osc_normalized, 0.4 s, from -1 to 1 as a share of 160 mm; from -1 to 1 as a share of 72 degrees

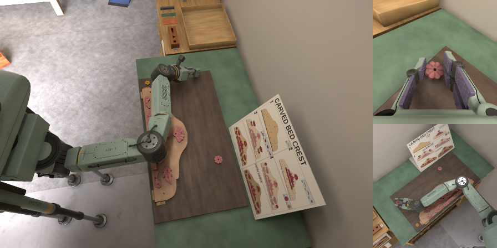R 735 540 52, 62 55 -55, 75 -63 21, 34. Base. Camera 687 -245 1004, 2 44 -90, 100 2 3

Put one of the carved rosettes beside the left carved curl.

[-0.362, -0.210, 0.193, 0.002, -0.002, 0.114, 1.00, 0.000, 0.000, 0.000]
